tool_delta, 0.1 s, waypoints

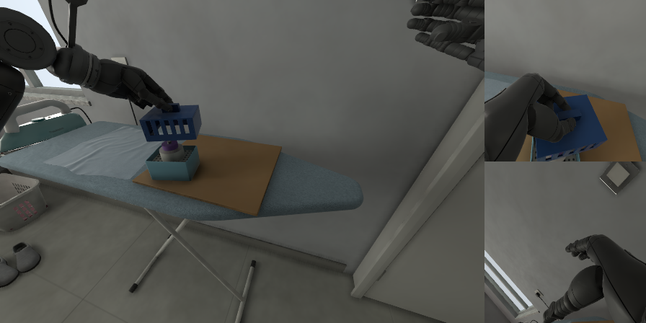R 243 -24 287, -92 -11 38, 40 -35 85, 96, tips 15 -12 123, 21 106 124, 4 106 125, -13 107 122, -28 104 102. L -176 115 418, 70 71 8, 11 1 -99, 2, tips 15 -34 124, 16 -58 125, 6 -45 63, -10 -43 56, -22 -42 51. Camera 1178, -1 55 83, 100 2 0

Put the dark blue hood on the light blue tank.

R500500500 L466517507486500514498t501489497i501510497m500500500r500500500l501501500
